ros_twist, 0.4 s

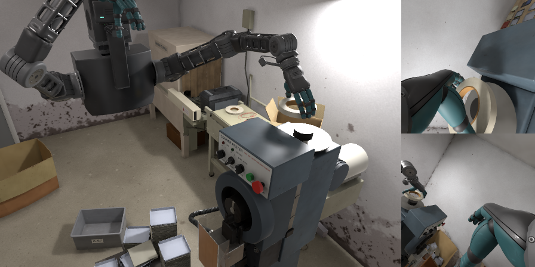R 457 -37 1893, 32 9 -94, 88 34 34, 96, tips 15 -12 123, 21 104 125, 4 106 125, -13 107 122. L 696 452 1629, 10 25 -96, -94 35 -1, 96, tips 15 23 117, 22 -116 118, 4 -114 121, -12 -111 120. Base. Camera 1344 -285 2076, -75 41 -51, 48 88 0

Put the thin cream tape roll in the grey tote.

right_twist: {linear: {x: 0.000, y: 0.000, z: 0.000}, angular: {x: 0.00, y: 0.00, z: 0.00}}
right_gripper: {position: 0.096}
right_thumb: {thumb_x: 0.000, thumb_y: 0.000, thumb_z: 0.000}
right_index: {index_x: 0.000, index_y: 0.000, index_z: 0.000}
right_middle: {middle_x: 0.000, middle_y: 0.000, middle_z: 0.000}
right_ring: {ring_x: 0.000, ring_y: 0.000, ring_z: 0.000}
left_twist: {linear: {x: -0.003, y: -0.002, z: 0.005}, angular: {x: 0.00, y: 0.00, z: 0.00}}
left_gripper: {position: 0.096}
left_thumb: {thumb_x: -0.002, thumb_y: 0.001, thumb_z: 0.000}
left_index: {index_x: 0.000, index_y: 0.000, index_z: 0.000}
left_middle: {middle_x: -0.001, middle_y: 0.002, middle_z: 0.000}
left_ring: {ring_x: 0.000, ring_y: 0.004, ring_z: 0.000}
cmd_vel: {linear: {x: 0.000, y: 0.000}, angular: {z: 0.000}}
